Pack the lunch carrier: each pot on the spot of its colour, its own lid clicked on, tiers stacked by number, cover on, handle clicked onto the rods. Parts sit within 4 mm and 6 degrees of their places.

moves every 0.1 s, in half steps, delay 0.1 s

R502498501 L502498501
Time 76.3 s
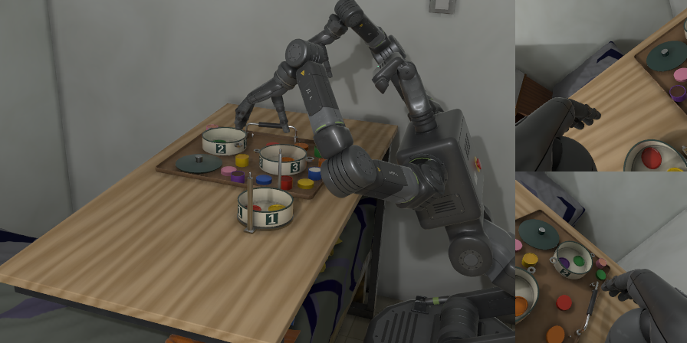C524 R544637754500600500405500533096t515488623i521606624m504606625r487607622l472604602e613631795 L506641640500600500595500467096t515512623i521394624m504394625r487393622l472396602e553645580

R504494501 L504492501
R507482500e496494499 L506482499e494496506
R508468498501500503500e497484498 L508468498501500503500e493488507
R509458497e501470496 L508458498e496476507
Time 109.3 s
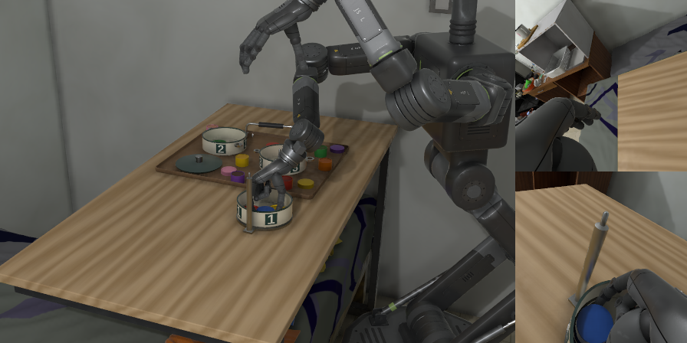C524 R507695629499595468400501505031t518514624i521576626m506545562r490543556l477542551e542620717 L510584572500600500600500508096t515512623i521394624m504394625r487393622l472396602e579593548

R501474503t500497500
R501478503t499499500i497502500m500499505r500498504l501498502
R501486503t498500500i495502500m500499506l501497504
Rt498501500i495502500m500500507r500498507l501499503
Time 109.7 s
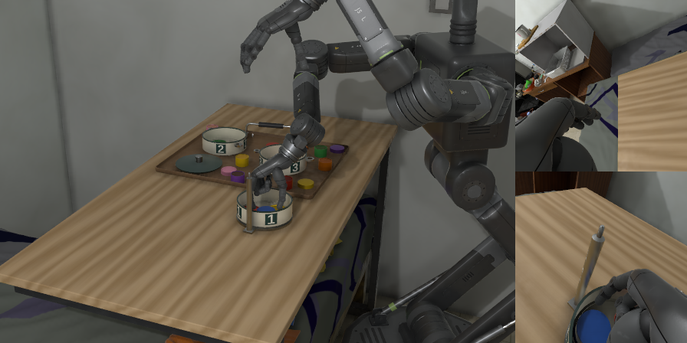C524 R507692629499595468400501505035t517511624i522579626m506545563r490543556l478542551e541618718 L510583572500600500600500508096t515512623i521394624m504394625r487393622l472396602e579593548

Ri497501500m500500506r500500504l500500502
Ri498501500m500500505r500500504l500500502
Rt499502501i498499500m500500504r500500504l501499505
Rt500507501i499494500m500500502r500499503
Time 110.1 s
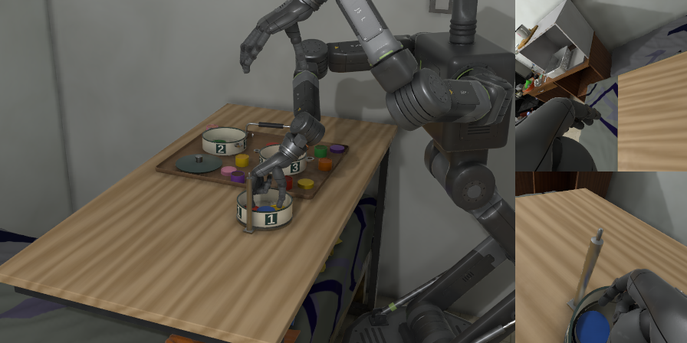C524 R507691629499595468400501505035t516512624i516581626m506544572r490541563l478540555e541618718 L510584572500600500600500508096t515512623i521394624m504394625r487393622l472396602e579593548

R502500504t500512500i500488500
R502502504t500512500i500487500
Rt499511500i500487500
Rt500511500i501487500
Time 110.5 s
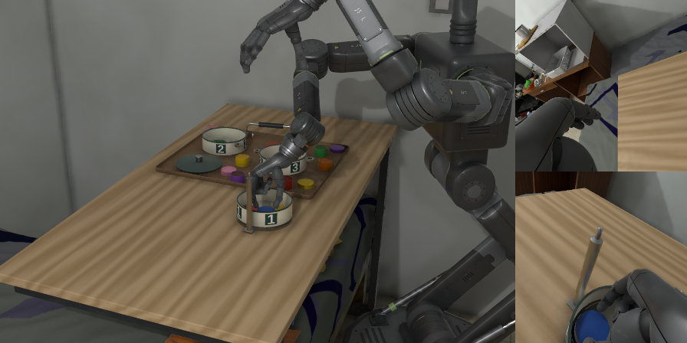C524 R507691630499595468400501505019t515523625i515570626m506544574r490540566l479539560e541618718 L510584572500600500600500508096t515512623i521394624m504394625r487393622l472396602e579593548

R502498501t500511500i501493500
R502500501t500505499i500495499
Ri500496499
Rt500506497i501491497m500500499r500500499l500500499
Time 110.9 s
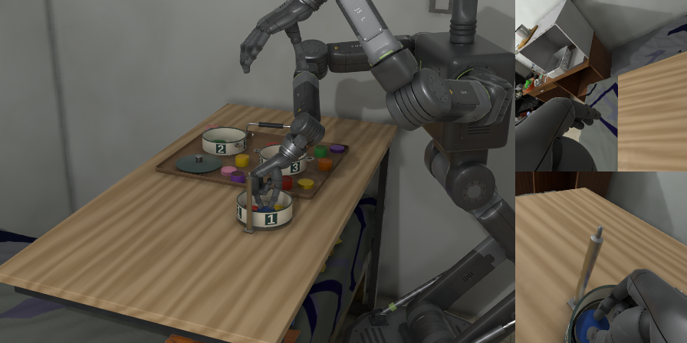C524 R507691629499595468400501505001t515535625i516558626m506544574r490540566l479539560e541618718 L510584572500600500600500508096t515512623i521394624m504394625r487393622l472396602e579593548

Rt500502500i500499500m500499500r500501500l500499500
R502504501t501506498i501494498m500500499r500500499l500500499e501498496
R502510501t502515495i503486494m500500497r500500497l500500498e501502496
R502514501t500498501i500504501m500500501r500500501l500500501e501506496
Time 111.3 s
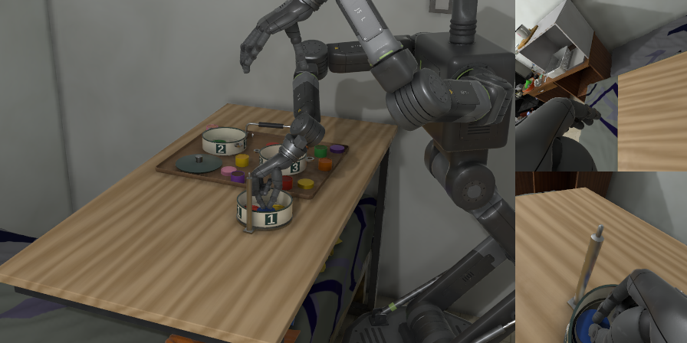C524 R507692629499595468400501505000t515538623i517553624m506543574r490540566l479539559e541618718 L510583572500600500600500508096t515512623i521394624m504394625r487393622l472396602e579593548

R502518504t500498501i499502501m500499500r500500499l501500500
R502524504t500503499i499495498m500500499l501501499
R502532504t501509497i501489496m500500497r500500497l501500497
R504534505m500500497r500500497l501500497
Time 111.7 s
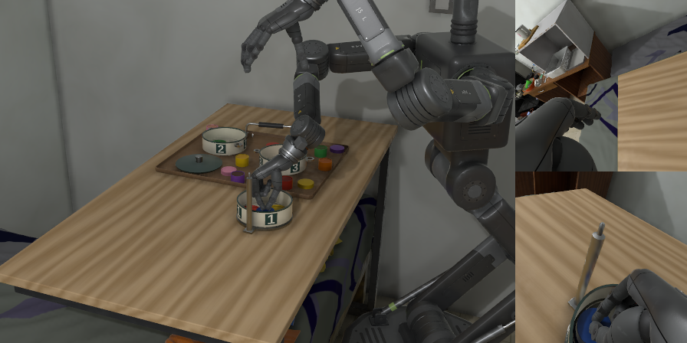C524 R507693629498594467400500505000t516541622i517552624m506543573r490540564l479539558e541618717 L511583572500600500600500508096t515512623i521394624m504394625r487393622l472396602e579593548

Rm500500497r500500497
Rt499508498i501493497m500500497r500500497l500500498
Rt499507498i501494497m500500497r500500497l500500498
Rt499505499i501494498m500500497l500500498
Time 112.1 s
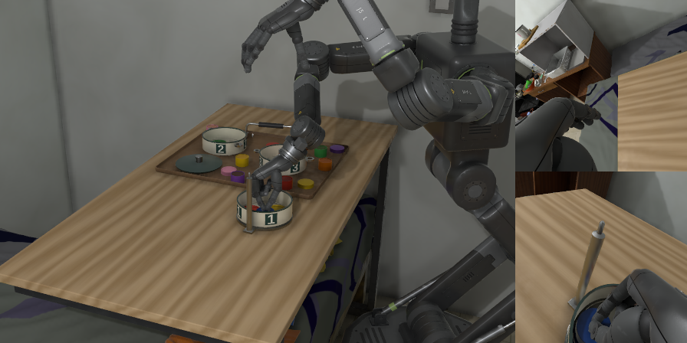C524 R507693629498594467400500505000t517541622i517551624m506543569r490540561l479539555e541619717 L511583572500600500600500508096t515512623i521394624m504394625r487393622l472396602e579593548

R504526505t499504499i501495498
R504508505t498494501i499506501m500500501r500500501l500500501
R504488505t498479502i498521502m500498504r500499503
R502470508t498471502i498529502m500500507r500501505l500500504e498476506
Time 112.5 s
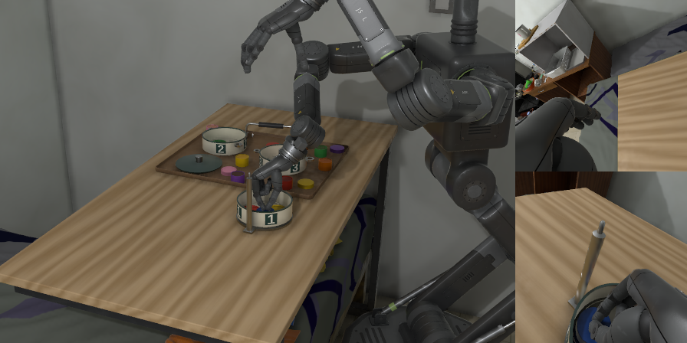C524 R507693629499594467400500505000t517540622i517554624m506543567r490540560l479539554e541619717 L510584572500600500600500508096t515512623i521394624m504394625r487393622l472396602e579594548

R496454517500498500500t499475501i499526500r500500505l500500504e499464516
R491446539503490502500t500487500i500512499m500501504r500501503e501456539
R481448564508482503500t500496500i500503500r500500502l500500502e504452563
R473462588513470502500e509452580
